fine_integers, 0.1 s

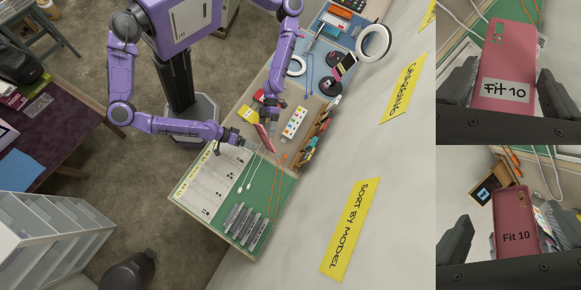R 618 -83 133, 69 59 -41, -59 14 -80, 94. L 629 12 139, 58 -60 -55, 59 -15 79, 77. Base. Camera 716 -419 978, -21 25 -95, 66 75 5
61788,-8290,13321,-15476,12697,-2283,9400,62852,1208,13922,18481,11228,2582,7738,0,0,0

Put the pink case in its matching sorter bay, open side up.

61853,-8163,13302,-15471,12688,-2284,9400,62899,1081,13936,18414,11241,2524,7343,-1,0,1
